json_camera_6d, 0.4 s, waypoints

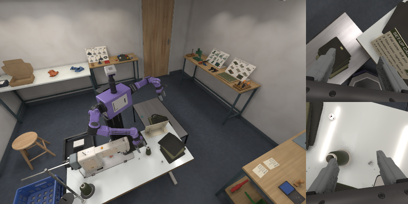R -105 449 1286, 35 86 37, -61 51 -60, 74. L 117 -54 1564, 38 80 47, -41 59 -69, 80. Base. Camera 1359, 1 -75 -66
{"right": {"position": [-0.105, 0.449, 1.286], "rotation": [0.709, 0.014, -0.705, -0.612, 0.510, -0.605], "gripper": 0.074}, "left": {"position": [0.117, -0.054, 1.564], "rotation": [0.830, -0.070, -0.553, -0.410, 0.595, -0.691], "gripper": 0.080}, "base": [0.000, 0.000, 0.000]}

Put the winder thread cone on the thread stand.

{"right": {"position": [-0.052, 0.433, 1.334], "rotation": [0.766, -0.053, -0.641, -0.509, 0.559, -0.655], "gripper": 0.074}, "left": {"position": [0.117, -0.054, 1.564], "rotation": [0.830, -0.070, -0.553, -0.411, 0.594, -0.692], "gripper": 0.080}, "base": [0.000, 0.000, 0.000]}
